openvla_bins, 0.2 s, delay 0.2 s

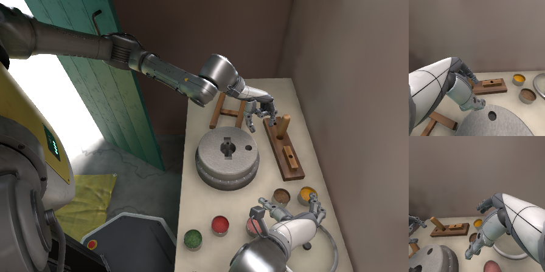R 206 158 608, 5 -29 96, 100 1 -5, 104, tips 9 -10 133, 26 112 135, 7 113 135, -11 44 71. L 184 -33 779, 22 86 47, -93 33 -17, 29, tips 13 -18 134, 17 -80 135, 7 -47 80, -11 -43 71. Base. Camera 1504, -4 -62 -78

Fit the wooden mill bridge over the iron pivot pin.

128 128 128 128 128 128 255 128 128 128 128 128 128 128 128 128 128 128 128 156 144 135 144 133 144 68 128 126 128 128 128 128 128 128 128 128 128 128 128 128 128
